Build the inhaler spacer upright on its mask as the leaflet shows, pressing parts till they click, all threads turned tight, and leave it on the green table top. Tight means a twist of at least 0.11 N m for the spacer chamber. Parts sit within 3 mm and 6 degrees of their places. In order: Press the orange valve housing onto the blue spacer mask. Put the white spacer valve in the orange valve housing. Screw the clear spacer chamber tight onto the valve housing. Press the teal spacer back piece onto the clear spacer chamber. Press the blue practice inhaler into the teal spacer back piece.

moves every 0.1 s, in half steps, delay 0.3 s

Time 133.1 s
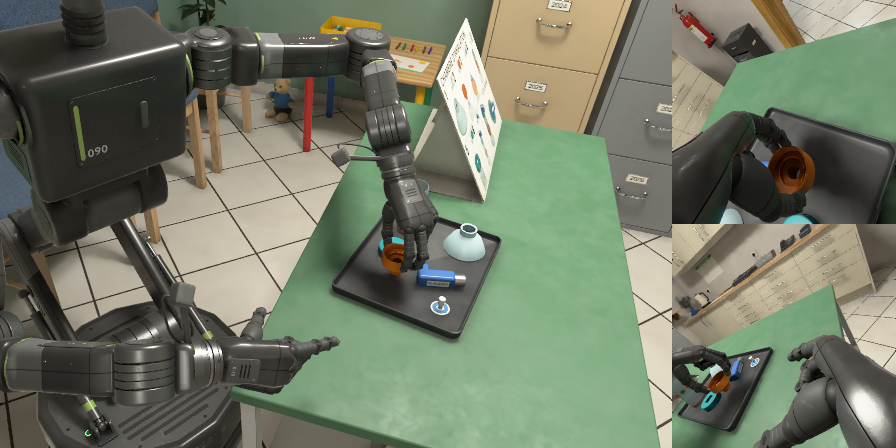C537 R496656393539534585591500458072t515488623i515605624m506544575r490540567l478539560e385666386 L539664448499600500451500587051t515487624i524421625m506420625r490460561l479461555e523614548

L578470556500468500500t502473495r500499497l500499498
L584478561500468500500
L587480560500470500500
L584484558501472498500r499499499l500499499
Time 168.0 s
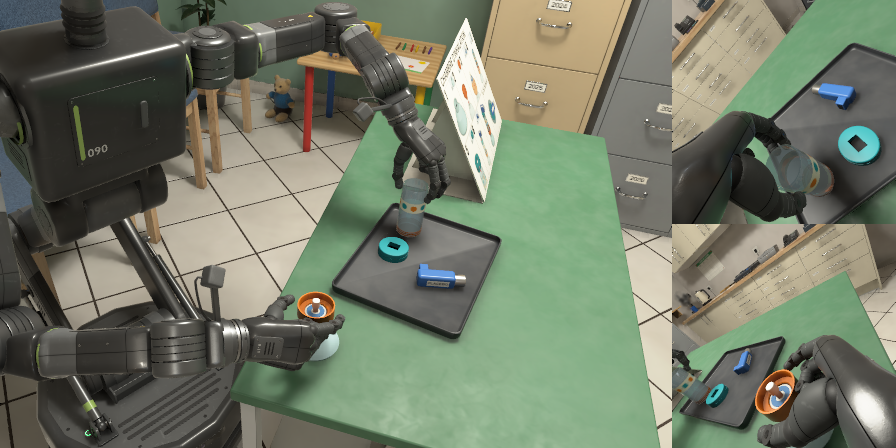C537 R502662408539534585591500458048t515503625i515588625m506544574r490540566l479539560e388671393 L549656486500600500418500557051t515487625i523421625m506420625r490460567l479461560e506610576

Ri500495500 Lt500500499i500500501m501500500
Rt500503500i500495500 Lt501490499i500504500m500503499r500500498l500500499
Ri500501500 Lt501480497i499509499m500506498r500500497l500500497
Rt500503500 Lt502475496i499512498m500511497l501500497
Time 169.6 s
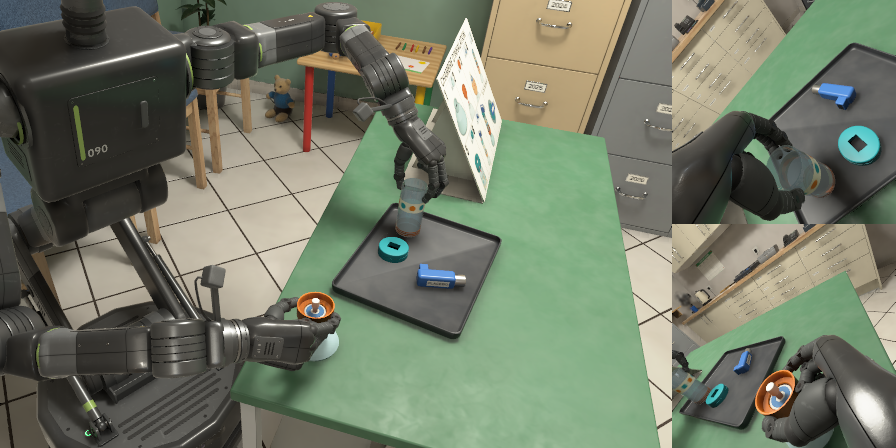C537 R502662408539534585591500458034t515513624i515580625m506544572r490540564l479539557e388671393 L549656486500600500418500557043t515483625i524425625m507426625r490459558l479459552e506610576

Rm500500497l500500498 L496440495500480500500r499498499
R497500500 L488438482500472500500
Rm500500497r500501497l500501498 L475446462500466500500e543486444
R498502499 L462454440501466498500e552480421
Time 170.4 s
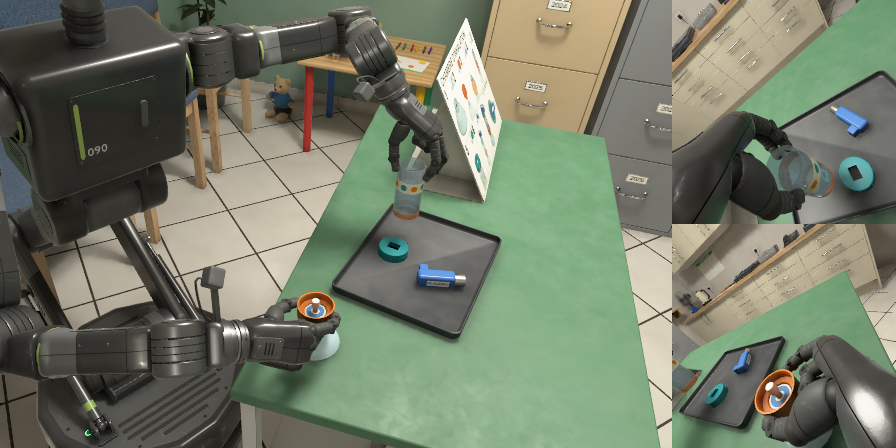C537 R502663408539534585591500458034t515513624i516580625m506544565r491541557l479541552e388671393 L543639477500600499405500530043t515484625i524425625m506426625r490457556l478458551e515607565

Rr500501499 L443476412500462500500e521452362
L443478412500464500500e503432366
L443476412501462498500e488418370
L443476412500462500500e470416375
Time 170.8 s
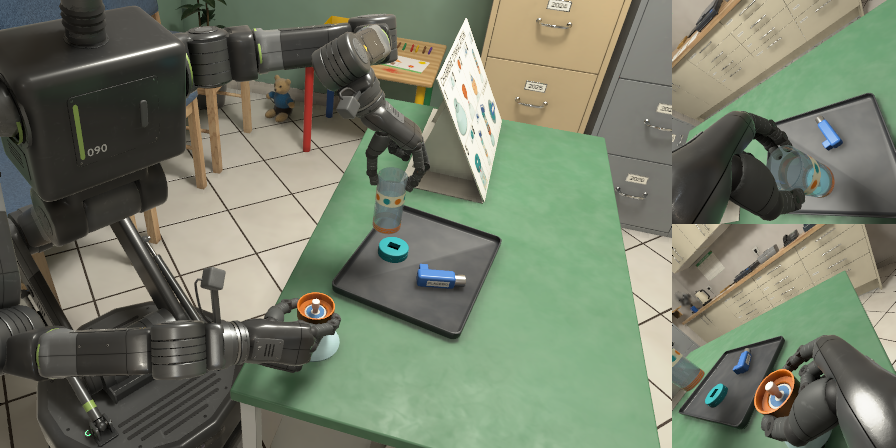C537 R502663407539534585591500458034t516513624i516580625m506545563r490542557l478541551e388671393 L532634458500600500400500504043t515484625i524425625m506426625r490457556l478458551e525602539

L443476412500462500500e454416378
L443474412500462500500e439418380
L443478415500462500500e427426389
L443476412500464500500e415434392
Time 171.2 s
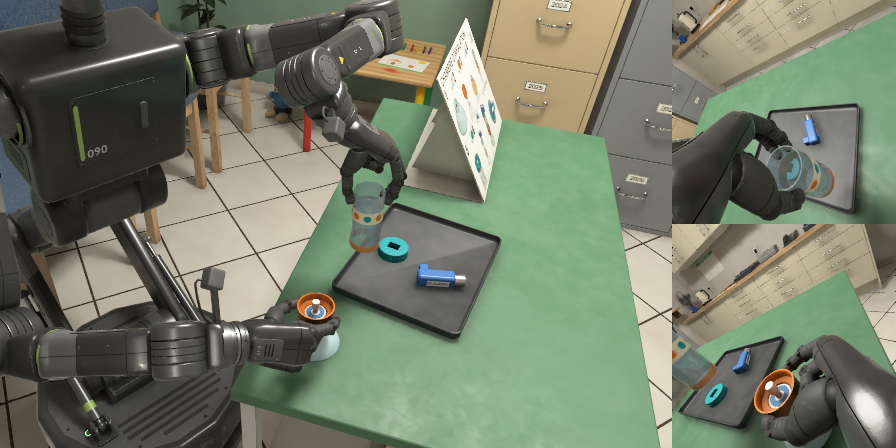C537 R502663407539534585591500458034t516513624i516580625m506545563r490542556l478541551e388671393 L520629438500600500403500474043t515483625i524425625m506426625r490457556l478458551e520582505

L443480412500468500500e406448395
L450486419498470499500e409466405
L462500440498470499500e430494423
L474512461498472499500e456514441
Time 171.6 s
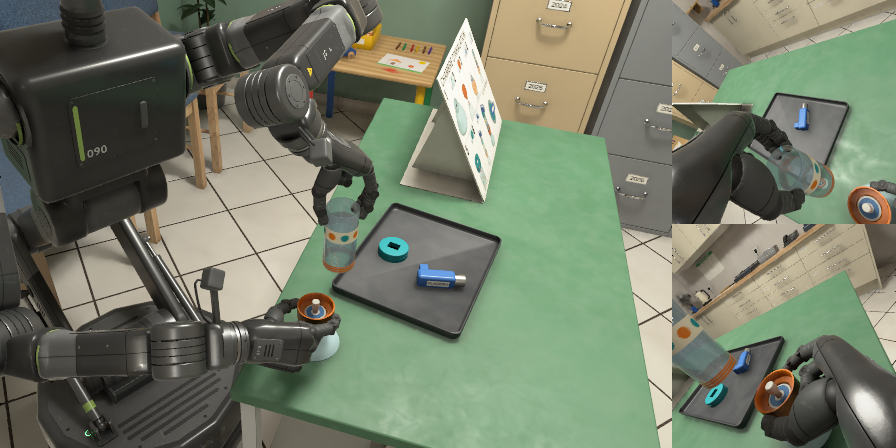C537 R502663407539534585591500458034t516513624i516580625m506545563r490542556l478541551e388671393 L509626421500600501412500452043t515483625i524425625m506426625r490457556l478458551e508571488

L487522481499476502500e481524462
L496528495499480502500
L500530503498484499500
L499524504498490499500
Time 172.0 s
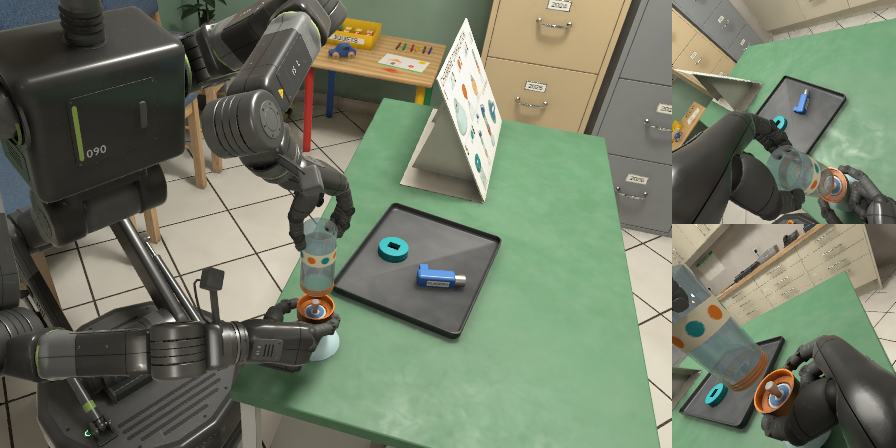C537 R502663407539534585591500458034t516514624i516580626m506545563r490542556l478541551e388671393 L502627410501600501424501435043t515484625i524425625m506426625r490457556l478458551e493568471

hold
L499500502
hold
hold
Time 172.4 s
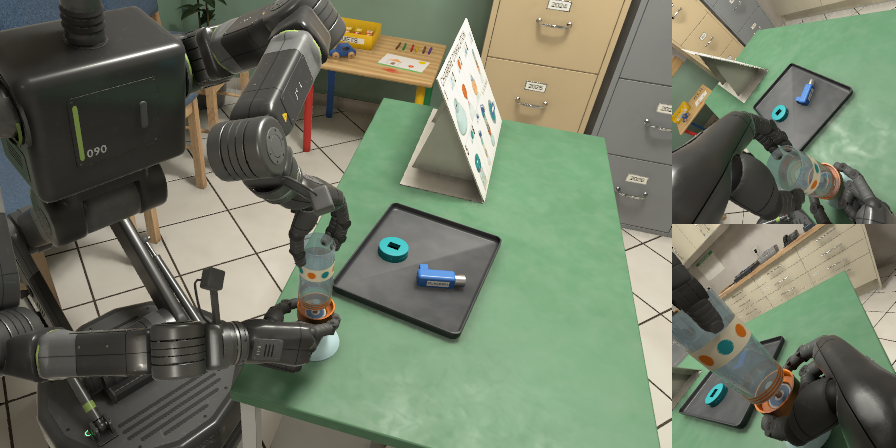C537 R502663407539534585591500458034t516514624i516580626m506545563r490542556l478541551e388671393 L502633409500600500431500428043t515484625i524425625m506426625r490457556l478458551e493572467

hold
hold
L499498504
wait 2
L500498503
hold
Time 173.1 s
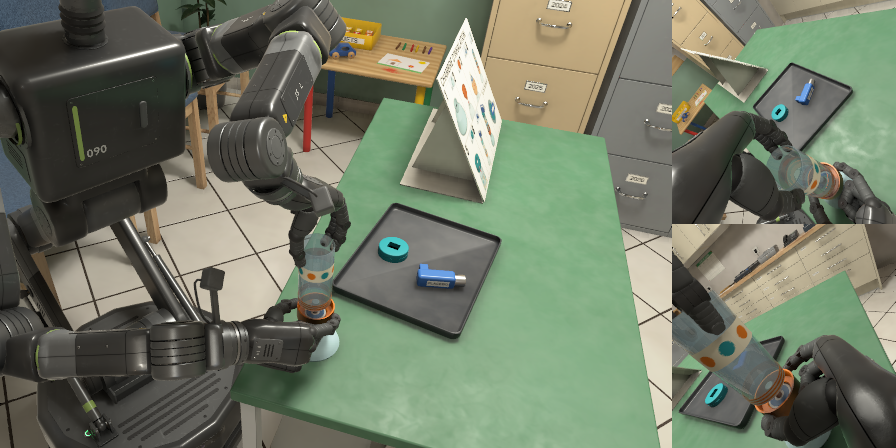C537 R502663407539534585591500458034t516514624i516580626m506545563r490542556l478541551e388671393 L502633409500600500431500428043t515484625i524425625m506426625r490457556l478458551e493572467

L500500503t503477495i498512498
L503506502500500503500
L506512502t503479496i499511498m500510497
L506516502t501479496i499511498
L502516501t501480496m500509497
L499514502
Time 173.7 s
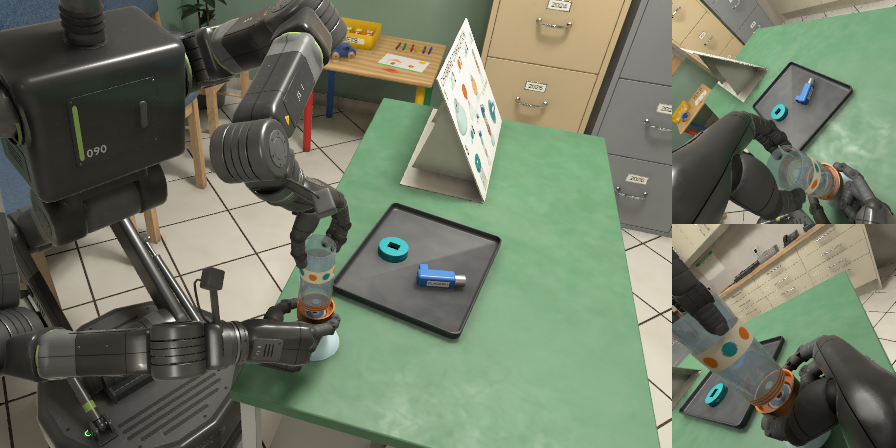C537 R502663407539534585591500458034t516514624i516580626m506545563r490542556l478541551e388671393 L503634409499600500431500428043t516484625i523424626m506426625r490457556l478458551e494572468

L499510502t500481496i499510498
L500504503500502500500
L500502503500508500500
L500500503500532500500
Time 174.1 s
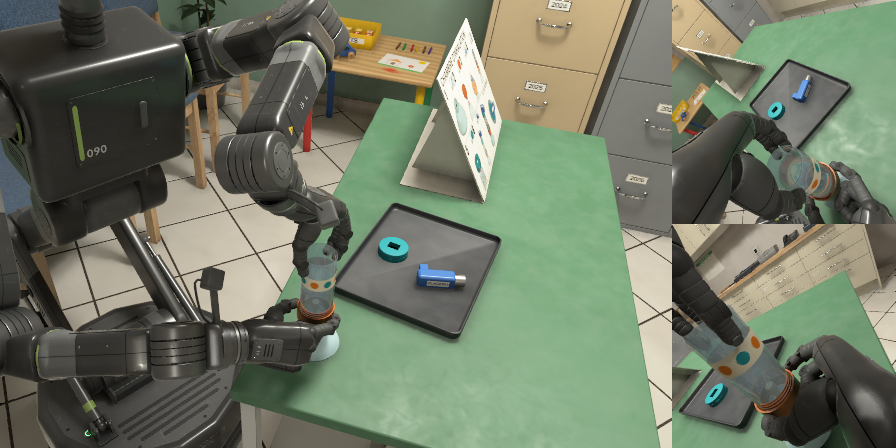C537 R502663407539534585591500458034t516514624i516581626m506545563r490542556l478541551e388671393 L503638409499600500431499428043t516484625i523425625m506426625r490457556l478458551e495575467

L500500503499560502500e518478533
L500500503497586500500
L499502502497602500500e536472566
L499500502498610499500
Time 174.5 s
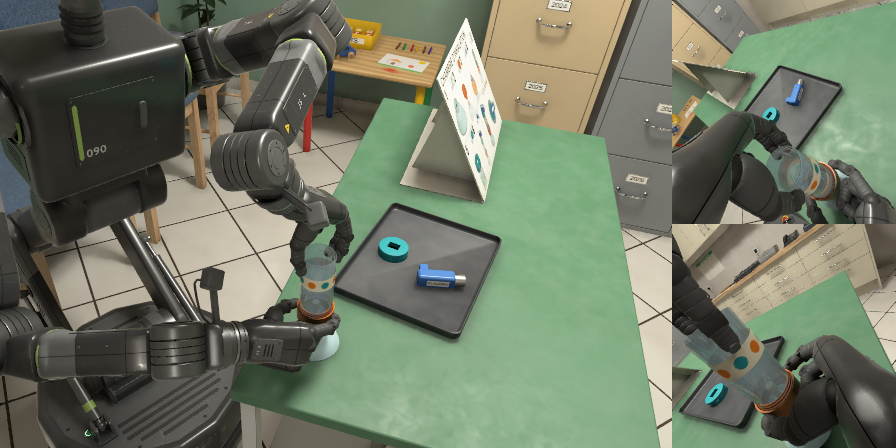C537 R502663407539534585591500458034t516514624i516581626m506545563r490542556l478541551e388671393 L503638409499600500421499439043t515484624i523425625m506427625r490457556l478458551e496574469

L499500502498612499500
L499502502497614500500e557510588
L499502502499612502500
L498502503499612502500
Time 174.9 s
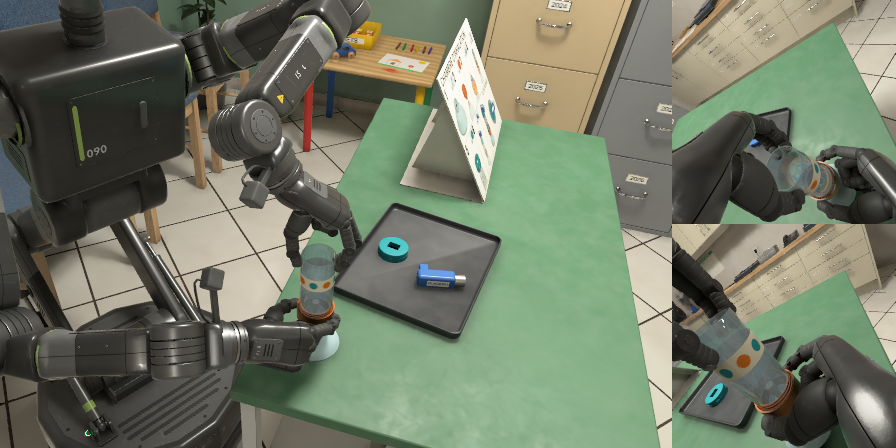C537 R502663407539534585591500458034t516514624i516581626m506545563r490542556l478541551e388671393 L503638409499600500400499507043t515484624i523425625m506427625r490457556l478458551e503568481

L498502503497610500500e548546577
L498502503497602500500
L498502503497594500500
L499502502499588502500
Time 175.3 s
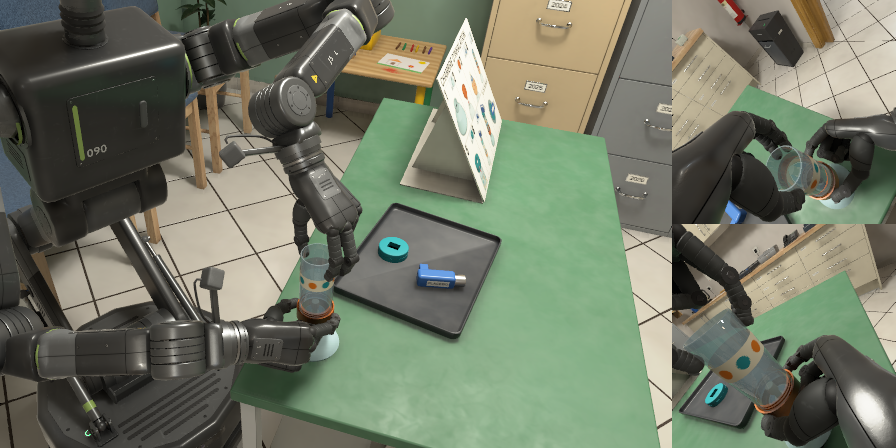C537 R502663408539534585591500458034t516513624i516580626m506545563r490542556l478541551e388671393 L503638409499600500443499582043t515484624i523424625m506426625r490457556l478458551e517575503

L499502502499586502500
L499502502499584502500e525590493
L499502502499588502500e521614471
L500502503499596502500e509610450
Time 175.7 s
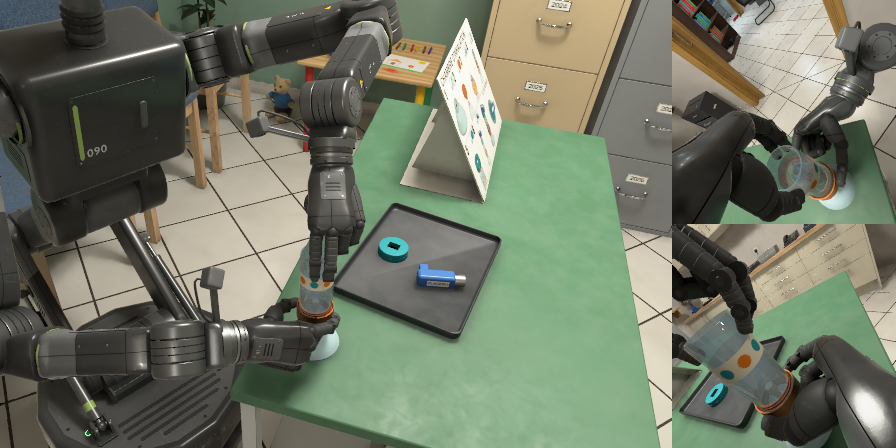C537 R502663408539534585591500458034t516513625i516580626m506545563r490542556l478541551e388671393 L503638409499600500504500600043t515484624i523424625m506426625r490457556l478458551e522585510

L499502502500594503500
L496502502500586503500
L496502502500562503500
L498502503500532500500
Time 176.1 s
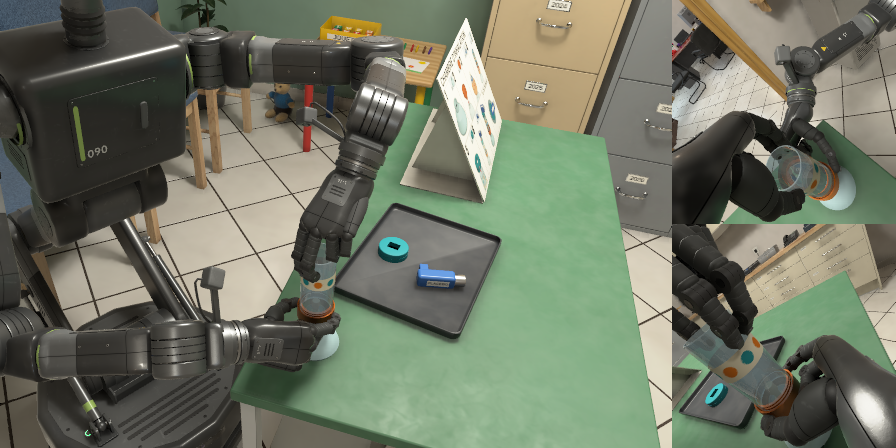C537 R502663408539534585591500458034t517513625i516580626m506545563r490542556l478541551e388671393 L504638409499600499564501577043t515484624i523424625m506426625r490457556l478458551e524604502

hold
hold
hold
L499502502503498502500t500491499i500505500m500505499
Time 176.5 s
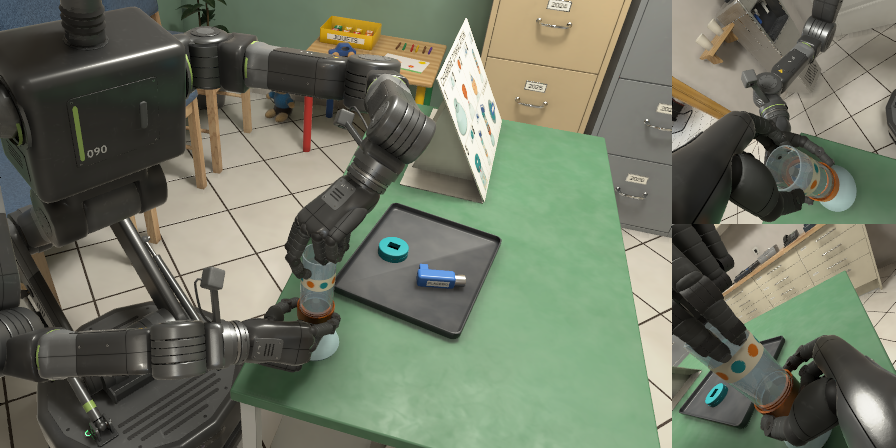C537 R502663408539534585591500458034t517513625i516580626m506545563r490542556l478541551e388671393 L503638409499600499583501556043t515484624i523424625m506426625r490457556l478458551e523606496

L499502502503494502500t501500500i500501500m500501500
L499502502502490501500t500501500i500499500m500499500
L499502504502484501500t500502500i500499500m500499500
L499502504502462501500t500502500i500498500m500498500
L499500502502440501500t500503500i500497500m500498500e512486545
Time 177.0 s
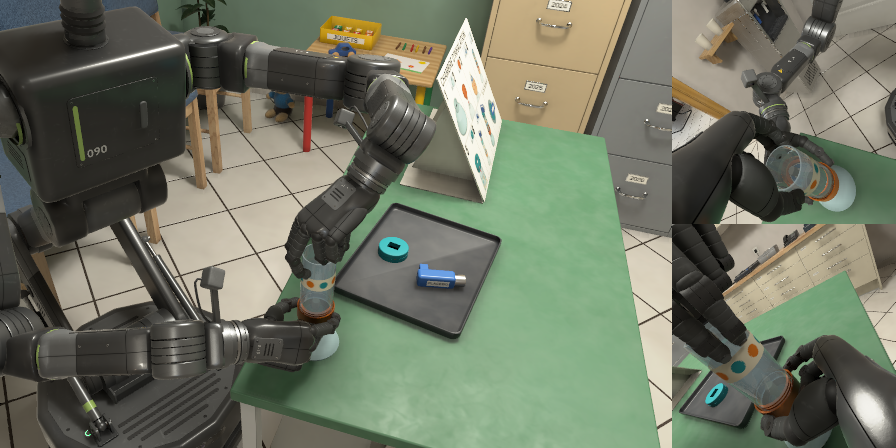C537 R502663408539534585591500458034t517513625i516580626m506545563r490542556l478541551e388671393 L503638409499600499582501557045t515484624i524424626m506425625r490457556l478458551e523606495

L499496502502420501500t500504500i500494500m500494500r500502504l500501503
L499496502503408500500m500493500r500501504
L496498502501406498500i500497500m500495500r500502507l501502506
L497496500500406500500m500499500l500501504
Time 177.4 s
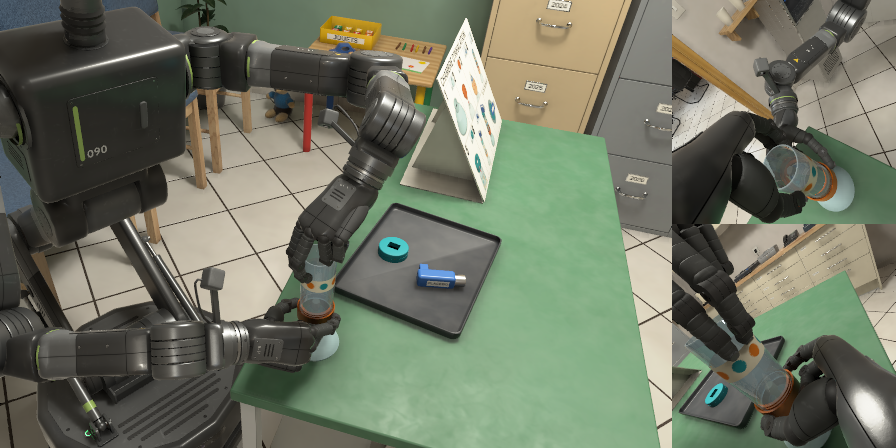C537 R502663408539534585591500458034t517513625i516580626m506545563r490542556l478541551e388671393 L503639409498600500560501580051t515487624i524421626m506421625r490457556l478458551e525604504

L497496500500406500500r500500504l500500503
L497498500500406500500r500500502l500500502e492476480
L496498499500404500500r500500502
L498498499502398501500
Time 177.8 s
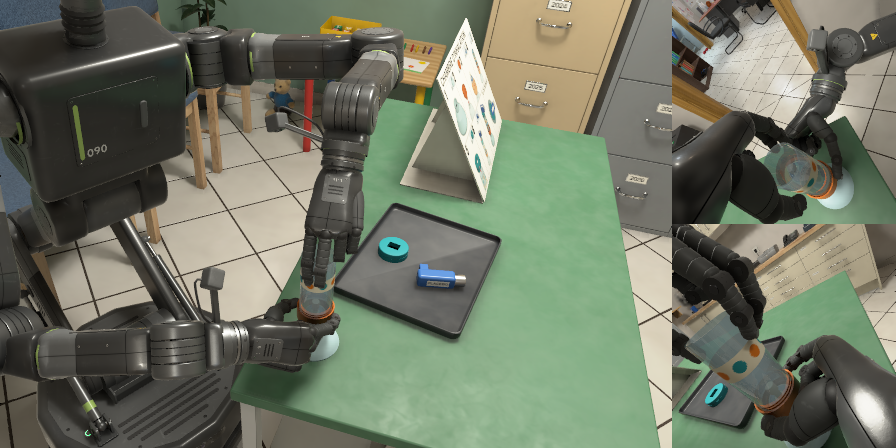C537 R502663408539534585591500458034t516513625i516580626m506545563r490542556l478541551e388671393 L503639410499600500506500600058t515490624i524417626m506416625r490459562l478461556e525598509

L498496499503392500500r500500502l501500501
L497496500503388500500e460460412
L497496500503390500500l501500501
L497496500503388500500e444458410
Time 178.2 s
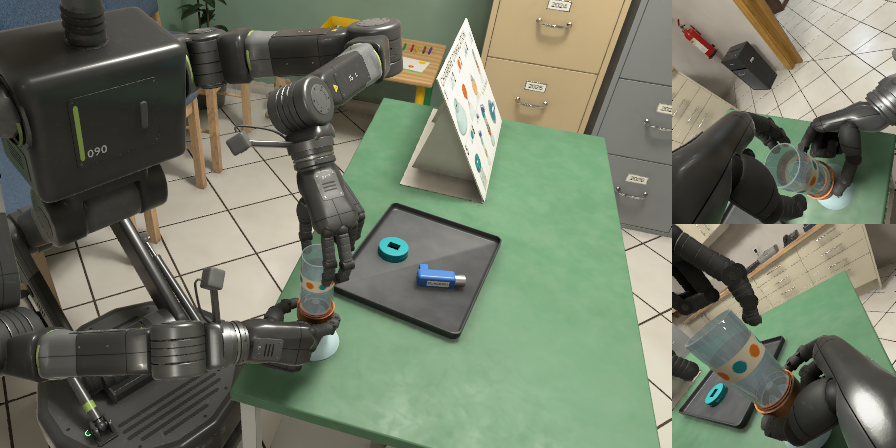C537 R502663408539534585591500458034t516513625i516580626m506545563r490542556l478541551e388671393 L503639410498600499441499581058t515490624i524417626m506416625r490459565l478461558e523593502

L497502500504390501500e427446413
L499496502506390499500e424446421
L498494503504392501500e422456427
L498496503503404500500e436478439
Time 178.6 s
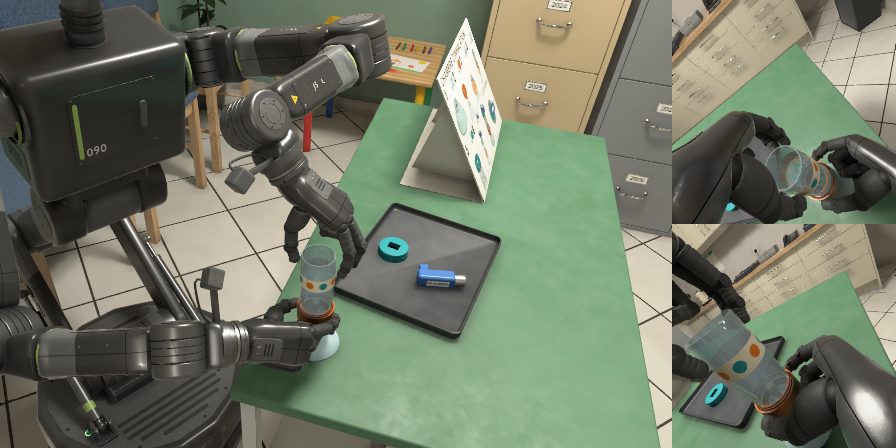C537 R502663408539534585591500458034t516513624i516580626m506545563r490542556l478541551e388671393 L503638409498600499401498515058t515490624i524417626m506416625r490459566l479461559e514586485

L499496502501424498500e451492452
L499498502502456501500
hold
L499498502500498500500
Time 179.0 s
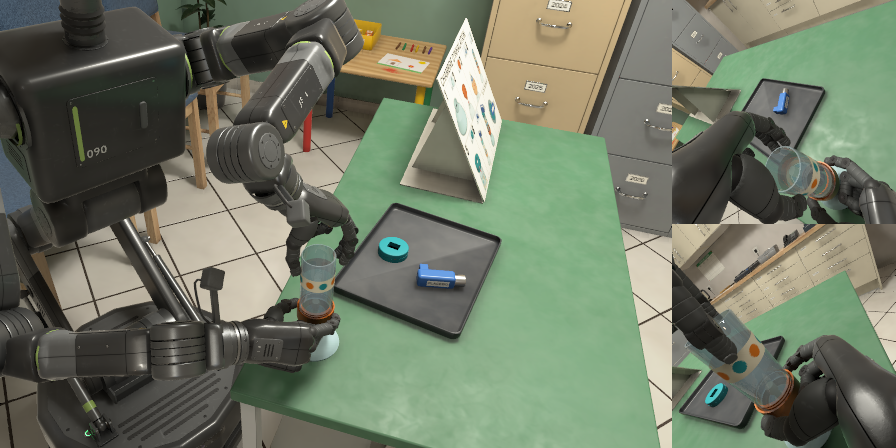C537 R502663407539534585591500458034t516513625i516580626m506545563r490542556l478541551e388671393 L503638409499600500418499443058t515490624i524417626m506416625r490459566l479461559e499576471

hold
hold
Lt500497500i500503500m500503500
L500498503500502500500t500494500i500505500m500505500
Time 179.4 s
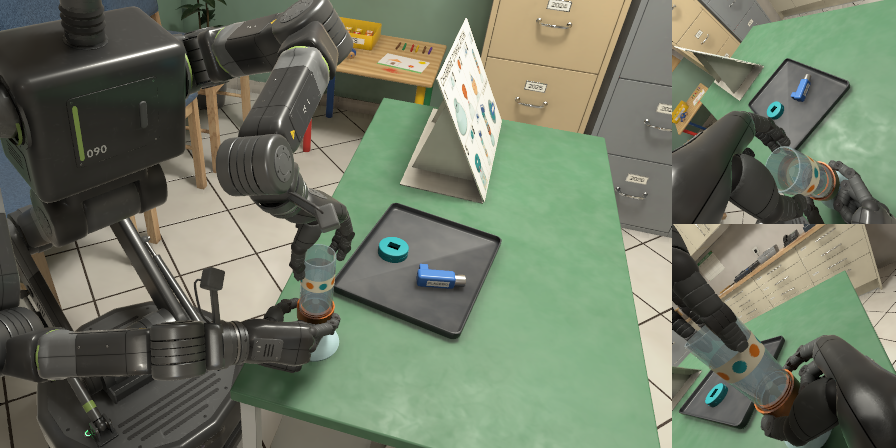C537 R502663407539534585591500458034t516513625i516580626m506545563r490542556l478541551e388671393 L503638409499600500430499428058t515490624i524417626m506416625r490459566l479461559e496577467

L500498503500504500500
L499498502500504500500t500495500i500505500m500505500
L499498502500504500500t500501500i500505500m500505500
L499498502500506500500i500505500m500505500
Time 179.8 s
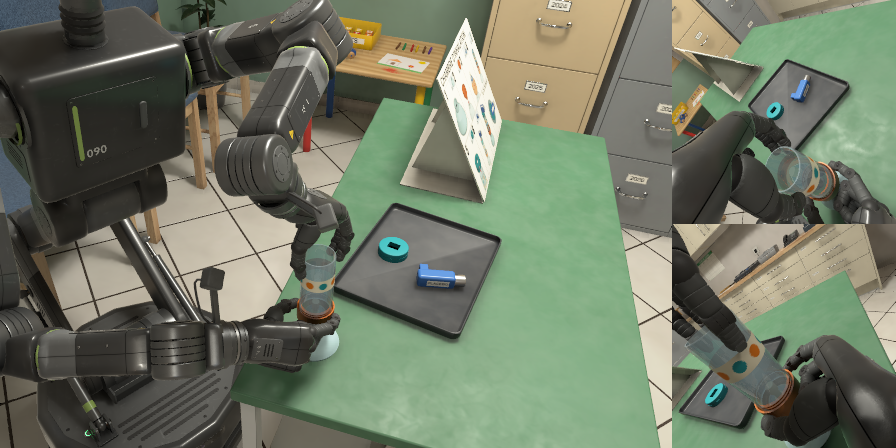C537 R502663407539534585591500458034t516513625i516580626m506545563r490542556l478541551e388671393 L503638409499600500429499429051t515486624i524421626m506420625r490459566l479461559e496576467

L500498503500508500500i500506500m500502500
L499498502499514502500t500493500i500502500r500500499
L499498502497534500500t501487499i499503499m500502499r500500497l500500498
L499498502498558499500t501482498i499505499m500506498e518480533
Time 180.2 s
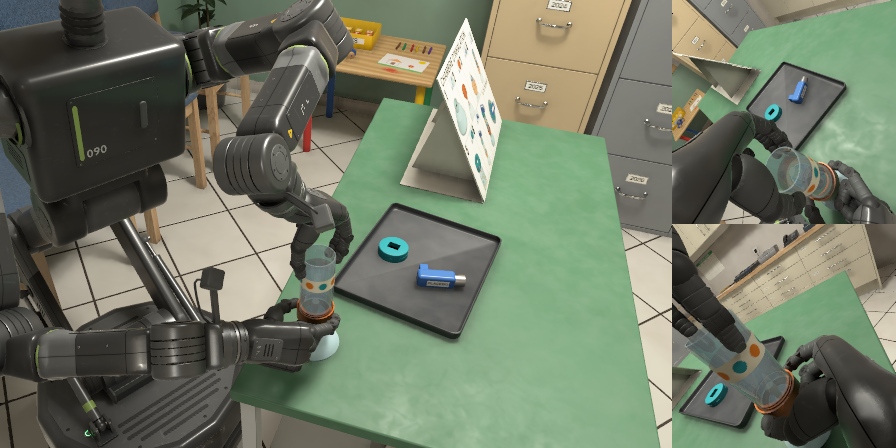C537 R502663407539534585591500458034t516513625i516580626m506545563r490542556l478541551e388671393 L503638409499600501427500432048t515488624i524425626m506425625r490459566l479461559e496576468

L499498504498584499500t500485498r500500497l501500497
L499500504499600502500t500485498i500509499m500508498r500500497e539478565
L500500503497606500500l501499498
L500500503497610500500r500500497l500500498
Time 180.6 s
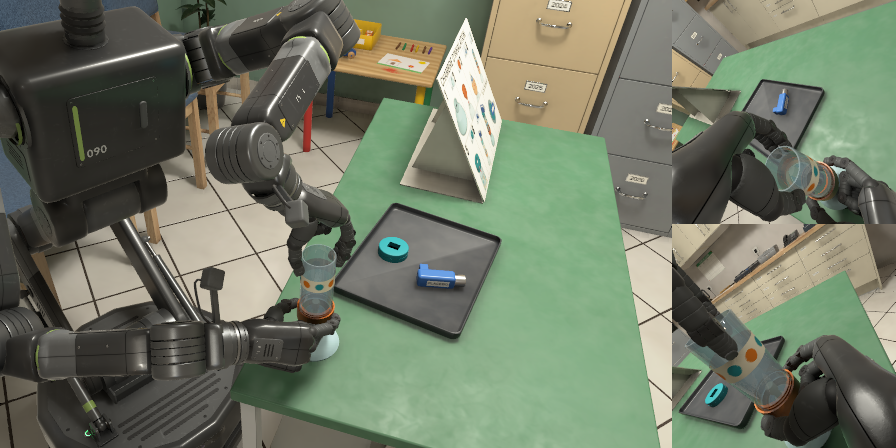C537 R502663407539534585591500458034t516514625i516580626m506545563r490542556l478541551e388671393 L503638409499600500406499465045t516484624i524424626m506425625r490459563l479461557e501573475

L500500503497610500500l500500498e554512589
L499500504497610500500
L498500503497610500500r500499497l500499498
L499500502497608500500e544544576
